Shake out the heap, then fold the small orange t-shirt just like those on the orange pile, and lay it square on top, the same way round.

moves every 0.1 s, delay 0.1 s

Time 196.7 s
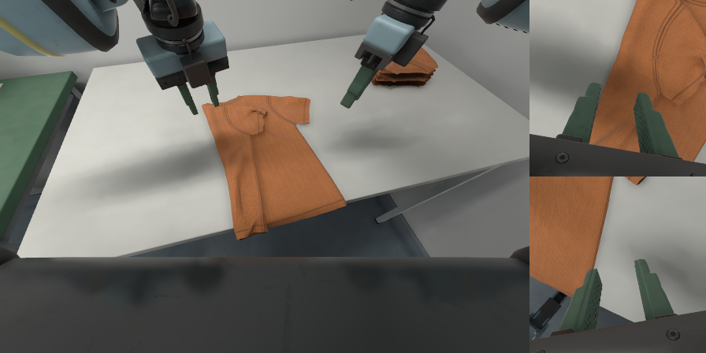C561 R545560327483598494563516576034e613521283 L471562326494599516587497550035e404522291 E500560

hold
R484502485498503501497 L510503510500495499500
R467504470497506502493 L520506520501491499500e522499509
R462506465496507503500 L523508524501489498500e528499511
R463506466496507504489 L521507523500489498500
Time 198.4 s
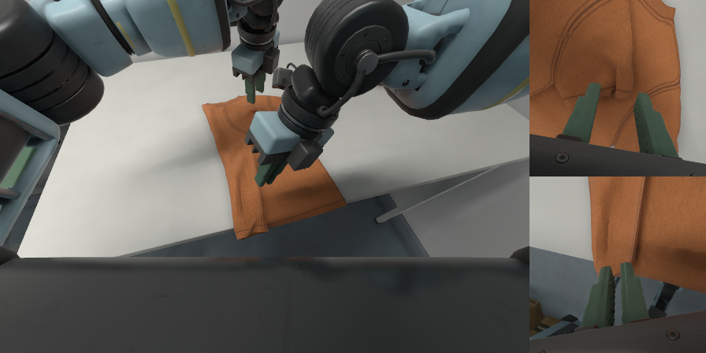C561 R501572287463592484581540544008e598524292 L496575353494599514546491589032e438528300 E500560

R488511491496507503500 L504510504500489498500
R491511493496507503500 L503510502500490498500
R493511495498504502500 L502510501
R495512496 L500510501500498500500
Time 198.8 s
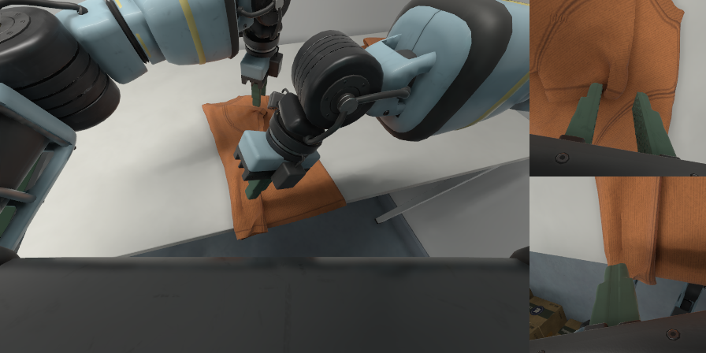C561 R495577283457589483583546532000e596527294 L498579355495599513530489595032e441530300 E500560

R495514497 L499511500
R496515498e497503502 L500511500
R497516498 L500511500
R498516498 L500511500
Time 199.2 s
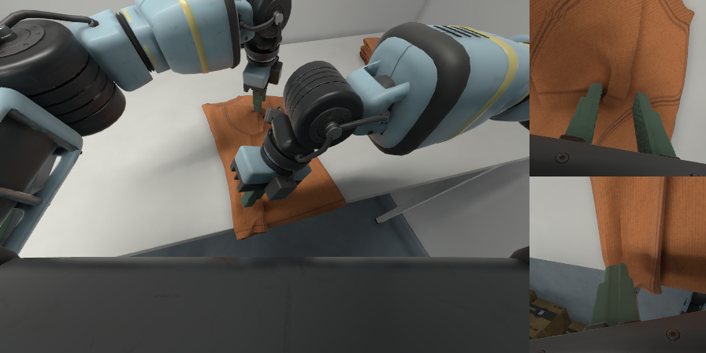C561 R493583282457589483583546531000e594530295 L498584355495599513528489595032e441533300 E500560

R498517499 L500512500
R499516500 L500512500
R500510500 L500508500
hold
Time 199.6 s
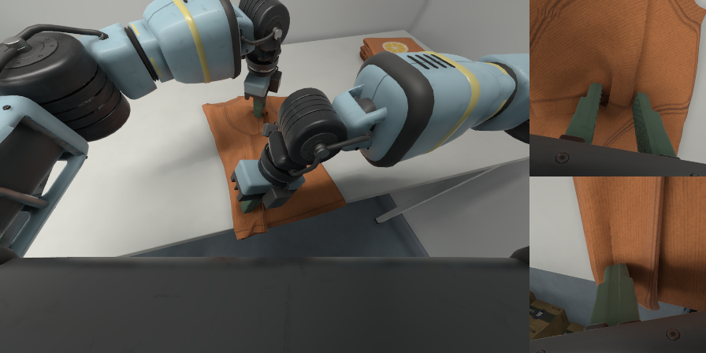C561 R492590281457589483583546532000e593533295 L498589355495599513529489595032e441535300 E500560

hold
L500500500500500500489
R500501500
hold
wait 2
